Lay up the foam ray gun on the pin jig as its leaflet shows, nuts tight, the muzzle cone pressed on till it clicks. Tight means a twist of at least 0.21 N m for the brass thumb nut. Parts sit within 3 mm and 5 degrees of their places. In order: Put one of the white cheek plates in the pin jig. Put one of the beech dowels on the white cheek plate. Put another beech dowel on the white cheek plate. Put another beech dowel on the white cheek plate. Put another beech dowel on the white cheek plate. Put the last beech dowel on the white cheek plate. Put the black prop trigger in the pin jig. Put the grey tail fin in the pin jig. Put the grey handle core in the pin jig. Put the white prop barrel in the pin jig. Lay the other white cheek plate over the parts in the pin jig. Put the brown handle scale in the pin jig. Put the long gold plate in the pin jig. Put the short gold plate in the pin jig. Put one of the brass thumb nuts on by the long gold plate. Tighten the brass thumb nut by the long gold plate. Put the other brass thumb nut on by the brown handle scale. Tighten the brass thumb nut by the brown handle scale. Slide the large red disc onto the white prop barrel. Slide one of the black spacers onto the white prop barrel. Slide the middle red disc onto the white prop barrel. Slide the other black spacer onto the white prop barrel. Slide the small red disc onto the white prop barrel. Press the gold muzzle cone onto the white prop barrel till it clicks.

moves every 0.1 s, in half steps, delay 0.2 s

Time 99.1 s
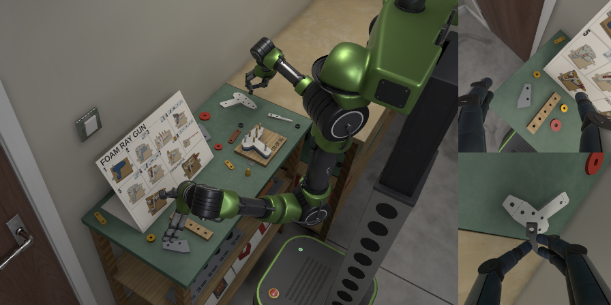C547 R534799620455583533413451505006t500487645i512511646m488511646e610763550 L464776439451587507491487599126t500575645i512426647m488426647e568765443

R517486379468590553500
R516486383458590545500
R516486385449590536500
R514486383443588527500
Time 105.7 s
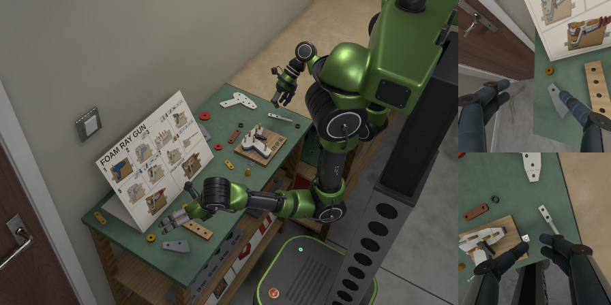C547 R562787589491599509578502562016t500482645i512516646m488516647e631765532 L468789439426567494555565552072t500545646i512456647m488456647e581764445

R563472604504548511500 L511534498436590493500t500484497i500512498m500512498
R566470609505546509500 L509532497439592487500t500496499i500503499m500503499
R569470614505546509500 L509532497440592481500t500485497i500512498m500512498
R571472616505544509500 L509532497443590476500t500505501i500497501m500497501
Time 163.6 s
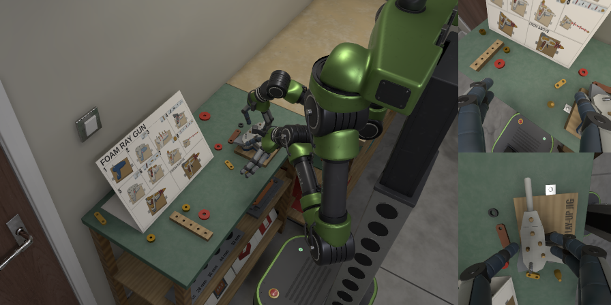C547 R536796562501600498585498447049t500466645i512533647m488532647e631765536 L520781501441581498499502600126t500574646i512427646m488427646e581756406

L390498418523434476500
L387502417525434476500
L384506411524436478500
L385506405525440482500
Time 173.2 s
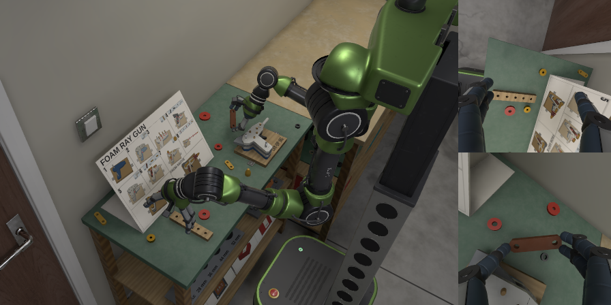C547 R515794570442575533490453588077t500453645i512549647m488546647e624765538 L464777439474597503411475538126t500574646i512427646m488427646e570765444

R522468488568416516500
R525476484569414512500
R528482480568412506500
R530490477567412502500
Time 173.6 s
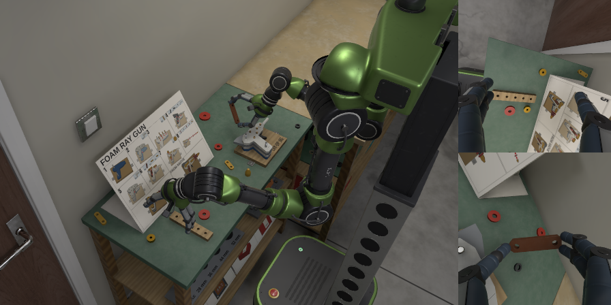C547 R517788568420555524461422549077t500453645i512549647m488546647e634765534 L464777439474597503411475538126t500574646i512427646m488427646e570765444

R533496473566412495500
R533500471565412491500
R534504469563412487500
R534506467562410484500
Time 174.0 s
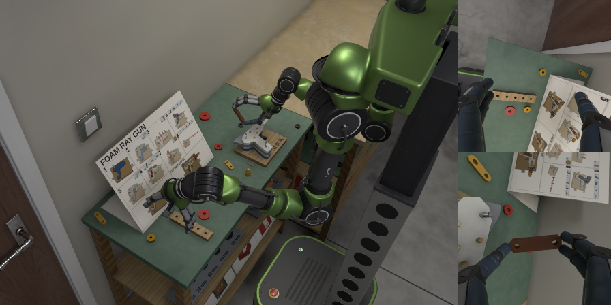C547 R522787564414551500449414491077t500453645i512549647m488546647e639764532 L464777439474597503411475538126t500574646i512427646m488427646e570765444

R534510467560410482500
R534512467560410480500
R532512467559410478500
R531510465557408475500
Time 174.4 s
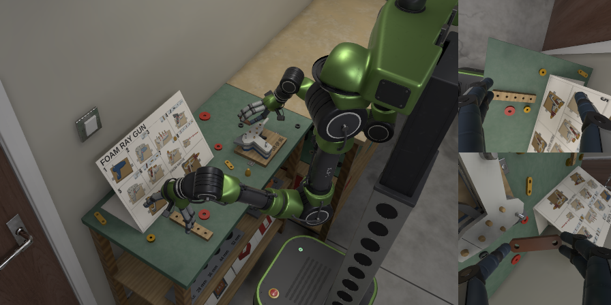C547 R528788558426563477461432438077t500453645i512549647m488546647e641764532 L464777439474597503411475538126t500574646i512427646m488427646e570765444

R528510466555408473500
R526510468555408473500
R524510468555408473500
R522510469556410471500
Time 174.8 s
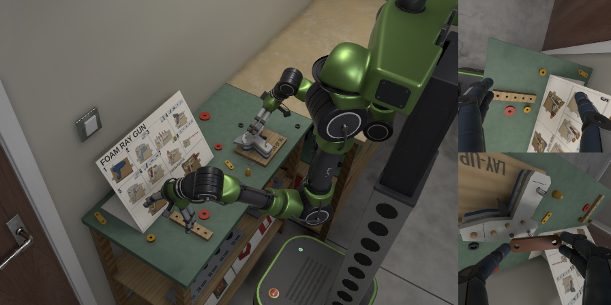C547 R533791552453582468497462407077t500453645i512549647m488546647e639764534 L464777439474597503411475538126t500574646i512427646m488427646e570765444

R519508473554410469500
R516506476554412469500
R512506480550420470500
R509506485543434473500
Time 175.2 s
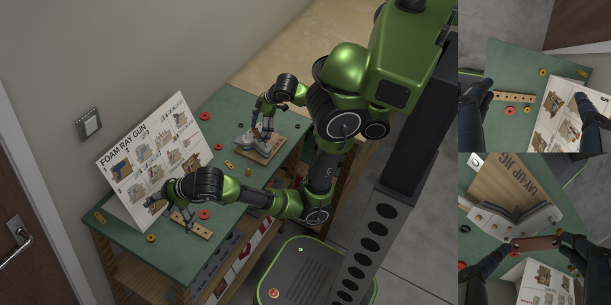C547 R537793547484597481544490411077t500453645i512549647m488546647e635765536 L464777439474597503411475538126t500574646i512427646m488427646e570765444

R506504491528456480500
hold
hold
hold
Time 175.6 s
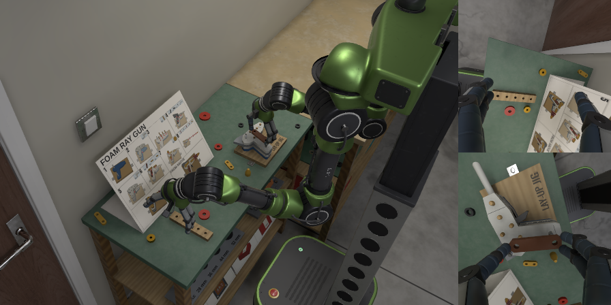C547 R538794546500600498568498427077t500453645i512549647m488546647e632765537 L464777439474597503411475538126t500574646i512427646m488427646e570765444

hold
R502504500502500500500
R502508500
R504512501504502501500
R504512501
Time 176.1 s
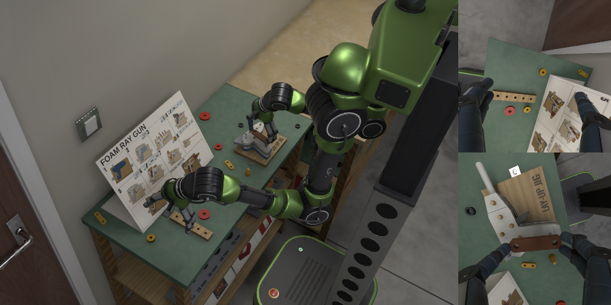C547 R538794546501600499569499427077t500453645i512549647m488546647e632765537 L464777439474597503411475538126t500574646i512427646m488427646e570765444

hold
hold
hold
hold
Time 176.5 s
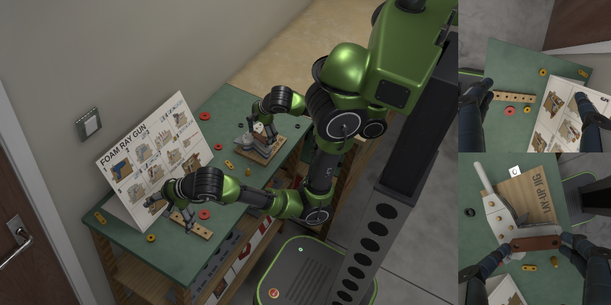C547 R538796546500600500568500427077t500453645i512549647m488546647e633765537 L464777439474597503411475538126t500574646i512427646m488427646e570765444

R500506498503500494500
R499512496508500491500
R499514496508500491500
R500512498
R500510500502500498500
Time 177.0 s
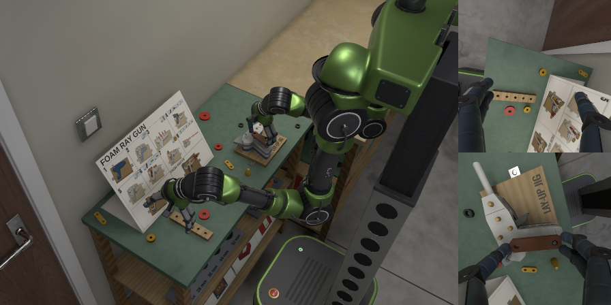C547 R538798546504600503568499427077t500453645i512549647m488546647e631765537 L464777439474597503411475538126t500574646i512427646m488427646e570765444

R502510500
hold
hold
hold
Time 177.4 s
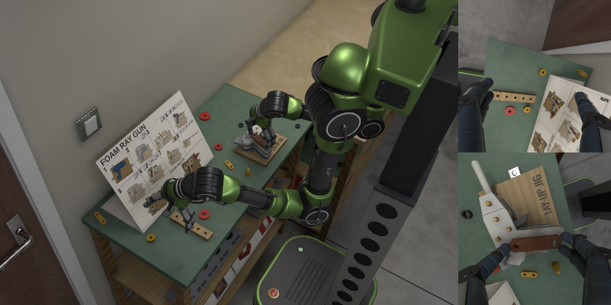C547 R538800546505600504568500427077t500453645i512549647m488546647e631765537 L464777439474597503411475538126t500574646i512427646m488427646e570765444

hold
R504504501495500505500
R506508503490500510500
hold
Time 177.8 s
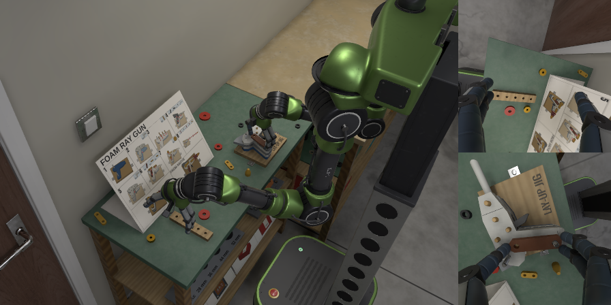C547 R538800546505600504568500427077t500453645i512549647m488546647e631765537 L464777439474597503411475538126t500574646i512427646m488427646e570765444

hold
R504502501
hold
hold
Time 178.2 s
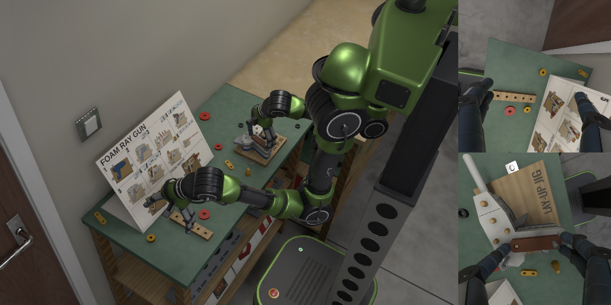C547 R538801546501600500568499427077t500453645i512549647m488546646e634765537 L464777439474597503411475538126t500574646i512427646m488427646e570765444

Rt500503500i500497500m500498500
Rt500499500i500500501m500499500
Rt500498500i500502500m500502500
Rt500498500i500503500m500503500
Rt500497500i500504500m500504500
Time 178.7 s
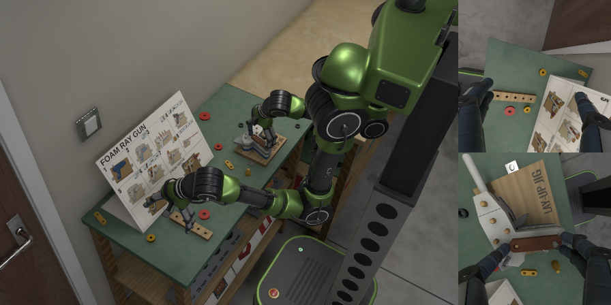C547 R538801546501600500568499427079t500452645i512549647m488546646e634765537 L464777439474597503411475538126t500574646i512427646m488427646e570765444

Ri500504500
Ri500504500m500503500
Rm500503500
R502496498i500501500
R502488498i500498500
R502476500
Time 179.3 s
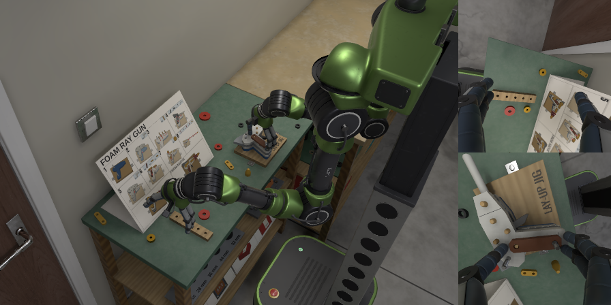C547 R538801546501600500568499427086t500449645i512554647m488550646e634765537 L464777439474597503411475538126t500574646i512427646m488427646e570765444

R502464500t500499500i500498500
R502466500m500499500
hold
hold
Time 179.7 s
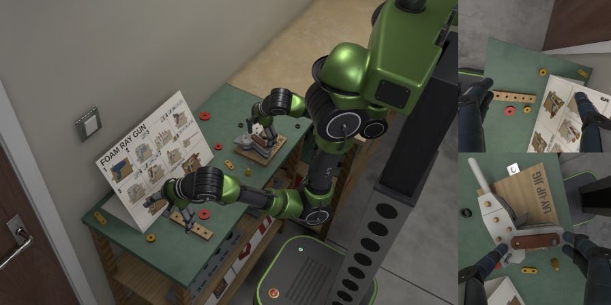C547 R538797546500600500568500427086t500448645i512552647m488552646e633765537 L464777439474597503411475538126t500574646i512427646m488427646e570765444

hold
hold
R510480514502506502500 L497502504481518507500t500492500i500509500m500509500
R521462530501516504500 L488506508459538515500t500488500i500513500m500513500
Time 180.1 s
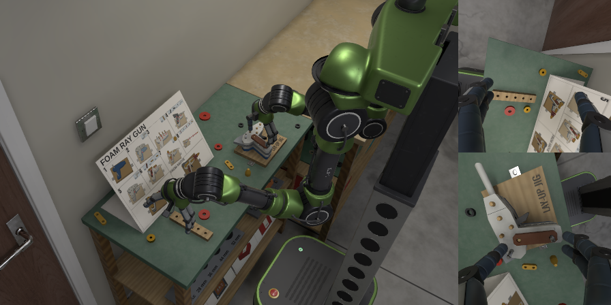C547 R538795546501600500568500427086t500448645i512552647m488551646e632765537 L464777439474597503411475538126t500574646i512427646m488427646e570765444

R542456564503526507500 L477510514439558522500t500489500i500512500m500512500
R559462594503536509500 L467514517428568526500t500490500i500512500m500511500
R569472616503540509500 L456518517422574527500t500489500i500512500m500512500
R572478620505544509500 L453522514418574526500t500489499i500512500m500512500
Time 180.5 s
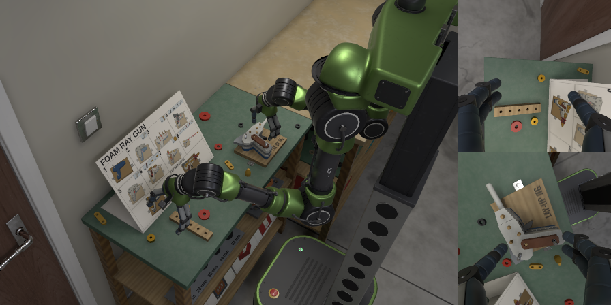C547 R544789555497600501558502419086t500448645i512552647m488551646e636765536 L460778440462591483429483568102t500561646i512442647m488442647e572765444

R571482618505546509500 L449524511416574526500t500490499i500512500m500512500
R568482611507546509500 L448526509416574526500t500489500i500512500m500512500
R565484607507546509500 L446526505416574526500t500488500i500512500m500512500
R561484602507546509500 L445526503416574526500t500488500i500512500m500512500
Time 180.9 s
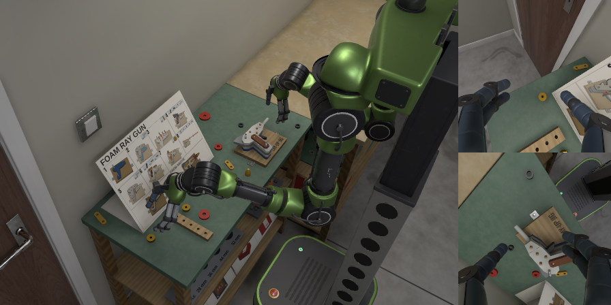C547 R555785575492600504534506406086t500448645i512552647m488551646e641764532 L450782442438570465465516592074t500548645i512457647m488456647e574765443

R560484600507548509500 L445526501414574526500t500488500i500511500m500512500
R560482600507548509500 L445524499412572525500t500489500i500505500m500505500
R559482602507546509500 L447524499412572525500t500495500i500504500m500505500
R561480604505546509500 L447524499413572523500t500499500i500501500m500502500
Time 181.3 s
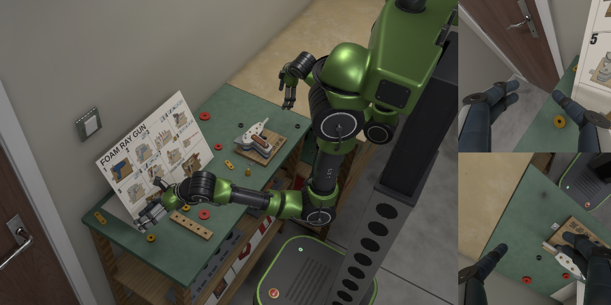C547 R565783593488599509507510401086t500448645i512552647m488551646e640764529 L440786442414541469499559581046t500533646i512470647m488469647e573765443

R566480611505546507500 L447526499413570521500t500496499i500505499m500505499
R569480618505546507500 L447524499411570519500t500499500i500501500m500501500
R571482618505544507500 L447524499411570519500t500495499i500504499m500504499
R568482613505542507500 L447522501412572517500t500500501i500499500m500499500
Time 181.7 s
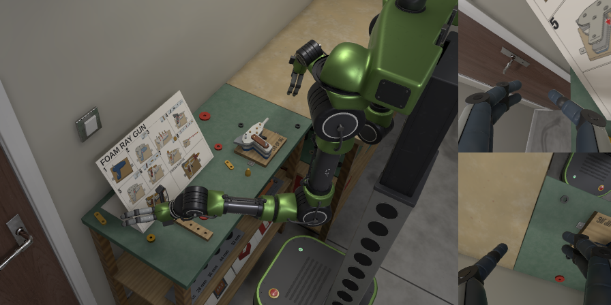C547 R576780612486598514480512403086t500448645i512552647m488551646e633765530 L430790443402518493514592537039t500529645i512473646m488473646e568765443

R560486598505538507500 L449522503412572517500
R547488579505534505500 L448520505412572515500
R530494550504522503500 L450522509412572515500
R514496523504512503500 L447520511410574513500
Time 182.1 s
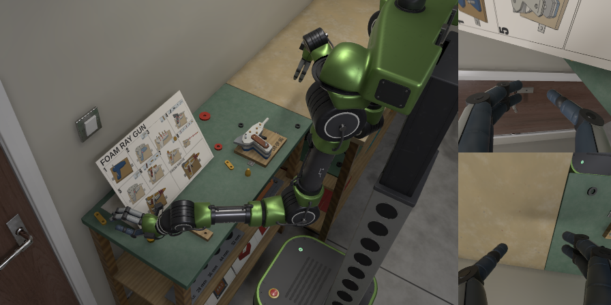C547 R586777629486597520458512410086t500448645i512552647m488551646e627765538 L421794444405513527508598481040t500529646i512472646m488472646e558765442

R507498507502504500500 L449520515411574511500
L448520519413574511500t500500499
L449520524413574509500
L448520530415576510500
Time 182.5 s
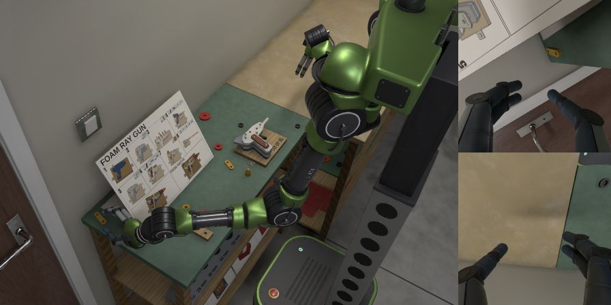C547 R588777632486597521453513413086t500448645i512552647m488551646e626765539 L412798447422529556482575436040t500529646i512472646m488472646e543762440

L449518534415578508500
L451520538416578506500
L454520541416578506500
L459522539418578504500
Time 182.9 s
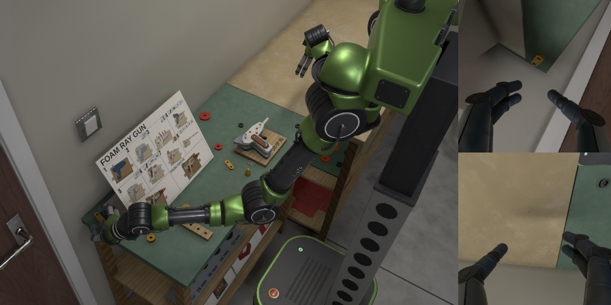C547 R588777633486597522453513413086t500448645i512552647m488551646e626765539 L403803453449556565445536425040t500529645i512472646m488472646e527756439

L468520535424572503500
L477516526437562503500
L487510516457542501500
hold
